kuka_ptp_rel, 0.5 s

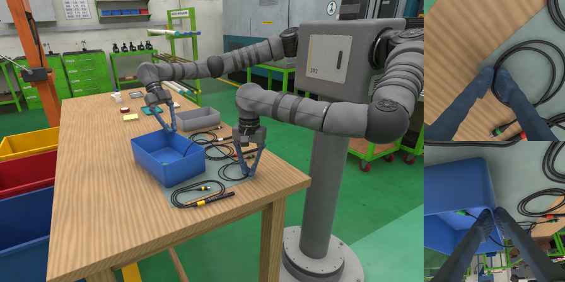R joints 70 33 -56 52 -119 114 58, 655 -235 91, -9 58 -81, -99 -16 -1, 2. L joints 70 26 -80 97 -145 115 67, 509 74 14, -1 0 -100, 59 -81 0, 4. Camera 956 670 487, -42 -80 -43, -87 49 -5

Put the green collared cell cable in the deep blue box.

R: GRIP(0.0)
L: PTP_REL {A1 10.33, A2 -1.35, A3 -1.41, A4 -3.71, A5 7.38, A6 2.81, A7 -17.12}
L: GRIP(2.2)
